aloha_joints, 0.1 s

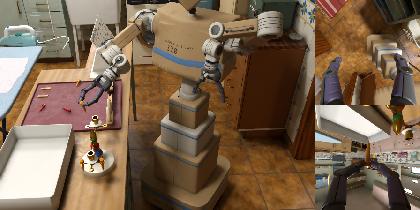R joints 73 11 -56 77 -41 -83 10, 662 -161 1095, 87 -23 -43, 26 97 -1, 12, tips 0 -14 146, 0 14 146. L joints 140 35 -112 140 -64 30 -76, 261 229 1040, 0 0 -100, 0 -100 0, 126, tips 0 75 146, 0 -74 147. Torso joints 503. Base. Camera 1444 734 1894, -68 -45 -58, -55 84 -1
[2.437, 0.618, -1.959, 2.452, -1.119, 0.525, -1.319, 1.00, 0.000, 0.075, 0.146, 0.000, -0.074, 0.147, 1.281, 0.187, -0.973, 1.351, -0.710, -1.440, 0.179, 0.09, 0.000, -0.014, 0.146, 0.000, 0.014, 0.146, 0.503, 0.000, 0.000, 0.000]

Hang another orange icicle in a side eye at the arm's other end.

[2.436, 0.617, -1.960, 2.452, -1.119, 0.523, -1.319, 1.00, 0.000, 0.075, 0.146, 0.000, -0.074, 0.147, 1.271, 0.178, -1.116, 1.435, -0.374, -1.561, 0.022, 0.00, 0.000, -0.004, 0.141, 0.000, -0.001, 0.140, 0.503, 0.000, 0.000, 0.000]
